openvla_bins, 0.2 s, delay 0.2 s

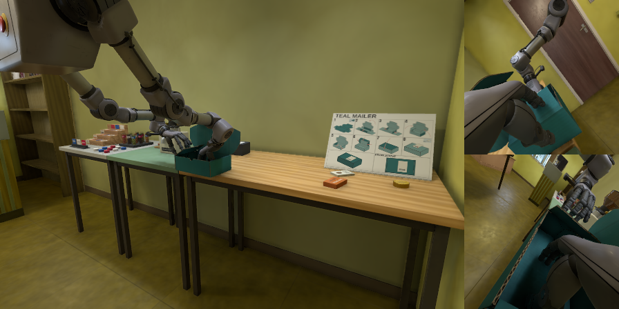R -120 69 1166, 4 97 25, -76 -13 63, 65, tips 16 7 124, 24 88 125, 5 88 125, -14 88 122, -37 89 109. L -278 -16 1245, 39 92 -7, -71 35 61, 58, tips 15 -20 127, 24 -89 129, 5 -96 126, -15 -99 122, -39 -98 105. Base. Camera 1110, -2 -98 -21

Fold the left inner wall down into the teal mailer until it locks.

128 128 128 128 128 128 175 128 128 128 128 128 128 128 128 128 128 128 128 128 128 128 134 131 127 130 128 132 162 127 137 128 128 124 126 128 129 128 129 130 128 129 131 129 128 128 128
